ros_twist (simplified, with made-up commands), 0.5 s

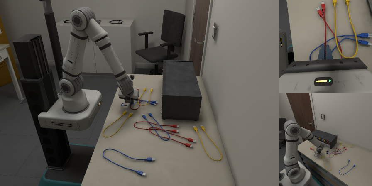R 404 42 16, 4 52 -85, 100 -7 0, 3. Base. Camera 629 -1067 745, -13 85 -51, 99 15 -1

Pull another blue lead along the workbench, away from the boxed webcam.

twist: {linear: {x: -0.045, y: 0.135, z: 0.029}, angular: {x: -0.09, y: 0.00, z: 0.18}}
gripper: {position: 0.000}
cmd_vel: {linear: {x: 0.000, y: 0.000}, angular: {z: 0.000}}
